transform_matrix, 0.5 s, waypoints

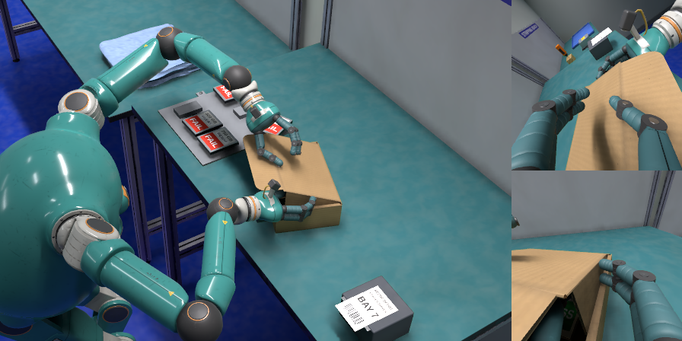R 612 -160 88, 95 21 -23, 22 -98 -2, 2, tips 0 -8 145, 12 11 146, -12 11 146. L 583 -60 158, 37 -80 -47, -82 -5 -56, 32, tips 0 27 148, 12 -18 147, -12 -25 148. Base. Camera 189 -1343 1327, 18 72 -67, 97 -22 2
right matrix: 0.226 0.217 0.950 0.612 0.033 -0.976 0.215 -0.160 0.974 -0.018 -0.228 0.088; gripper: 0.002; thumb: 0.000 -0.008 0.145; index: 0.012 0.011 0.146; middle: -0.012 0.011 0.146
left matrix: -0.431 -0.824 0.369 0.583 -0.596 -0.048 -0.802 -0.060 0.678 -0.565 -0.470 0.158; gripper: 0.032; thumb: 0.000 0.027 0.148; index: 0.012 -0.018 0.147; middle: -0.012 -0.025 0.148
base: 0.000 0.000 0.000

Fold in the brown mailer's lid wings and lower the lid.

right matrix: 0.262 0.297 0.918 0.559 0.060 -0.955 0.292 -0.175 0.963 -0.022 -0.268 0.096; gripper: 0.019; thumb: 0.000 -0.018 0.145; index: 0.012 0.017 0.146; middle: -0.012 0.018 0.147
left matrix: -0.443 -0.812 0.380 0.581 -0.599 -0.047 -0.799 -0.060 0.667 -0.582 -0.466 0.154; gripper: 0.029; thumb: 0.000 0.026 0.147; index: 0.012 -0.019 0.147; middle: -0.012 -0.019 0.147
